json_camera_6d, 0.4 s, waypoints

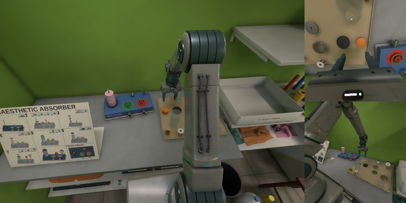R 106 -18 861, 0 68 73, -98 15 -14, 61. Base. Camera 723, 0 -68 -73
{"arm": {"position": [0.106, -0.018, 0.861], "rotation": [0.206, 0.719, -0.663, -0.978, 0.149, -0.143], "gripper": 0.061}, "base": [0.000, 0.000, 0.000]}

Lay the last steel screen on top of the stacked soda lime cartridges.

{"arm": {"position": [0.260, 0.035, 0.844], "rotation": [0.187, 0.724, -0.664, -0.982, 0.132, -0.133], "gripper": 0.061}, "base": [0.000, 0.000, 0.000]}
